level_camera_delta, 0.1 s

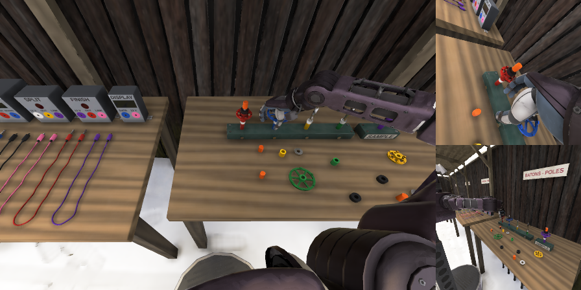R 172 412 418, 1 100 0, -59 0 81, 38, tips 12 14 105, 20 64 105, 5 65 105, -8 34 54, -18 33 50. Base. Camera 557, 0 79 62, 100 0 0

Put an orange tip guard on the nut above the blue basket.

R493546491500486501500t500500500i500500500m500500500r500500501l500500500 B500500500
